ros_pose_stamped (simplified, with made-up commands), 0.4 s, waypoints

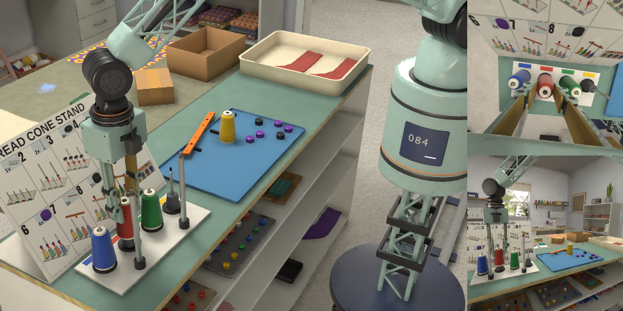R 833 -525 130, -1 0 -100, -100 4 1, 44. Base. Camera 1592 202 931, -73 -42 -54, -50 87 1
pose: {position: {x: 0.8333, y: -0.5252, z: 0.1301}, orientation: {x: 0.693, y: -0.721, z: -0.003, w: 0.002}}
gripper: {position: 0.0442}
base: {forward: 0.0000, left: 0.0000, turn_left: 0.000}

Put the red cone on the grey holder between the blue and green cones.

pose: {position: {x: 0.8326, y: -0.5251, z: 0.1096}, orientation: {x: 0.693, y: -0.721, z: 0.000, w: 0.001}}
gripper: {position: 0.0397}
base: {forward: 0.0001, left: -0.0001, turn_left: 0.000}
